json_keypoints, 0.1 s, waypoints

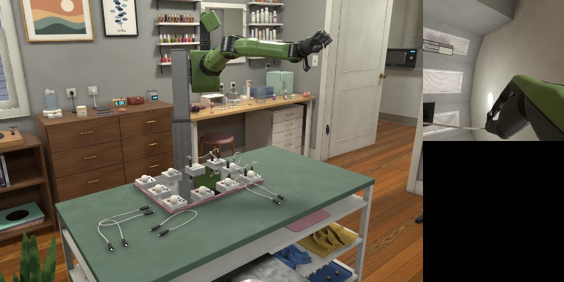R 419 -805 1380, -30 -95 -9, 74 -29 61, 1, tips 15 36 124, 16 59 125, 7 45 65, -10 42 58. Base. Camera -128 -2048 1415, 9 95 -29, 99 -11 -2
{"arm": {"points": [454.9, -691.0, 1390.7, 411.2, -801.9, 1373.3, 426.4, -807.9, 1385.8], "thumb": [14.6, 36.1, 124.1], "index": [15.8, 58.7, 124.9], "middle": [6.7, 44.6, 65.5], "ring": [-9.9, 42.1, 58.3]}, "base": [0.0, 0.0, 0.000]}

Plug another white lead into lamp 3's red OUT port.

{"arm": {"points": [456.4, -691.1, 1391.8, 413.2, -802.2, 1374.7, 428.0, -808.0, 1386.9], "thumb": [15.2, 41.0, 122.9], "index": [16.0, 54.0, 123.5], "middle": [6.6, 44.7, 64.7], "ring": [-10.0, 42.0, 58.4]}, "base": [0.3, 0.0, 0.001]}
